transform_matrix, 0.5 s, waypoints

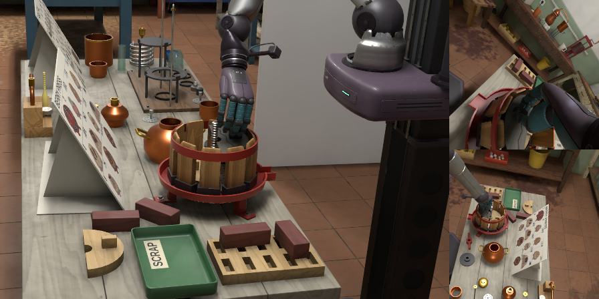R 380 3 174, 13 0 -99, 0 100 0, 9, tips 15 36 124, 21 60 125, 4 60 126, -12 54 121, -27 56 110. Base. Camera 832 1543 799, -25 -89 -39, -97 24 6
matrix: -0.991 -0.002 0.131 0.380 -0.002 1.000 0.001 0.003 -0.131 0.001 -0.991 0.174; gripper: 0.009; thumb: 0.015 0.036 0.124; index: 0.021 0.060 0.125; middle: 0.004 0.060 0.126; ring: -0.012 0.054 0.121; little: -0.027 0.056 0.110
base: 0.000 0.000 0.000

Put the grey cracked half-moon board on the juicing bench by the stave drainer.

matrix: -0.991 -0.001 0.130 0.380 -0.001 1.000 0.002 0.003 -0.130 0.002 -0.991 0.250; gripper: 0.000; thumb: 0.016 0.051 0.118; index: 0.021 0.051 0.122; middle: 0.004 0.053 0.123; little: -0.028 0.056 0.109
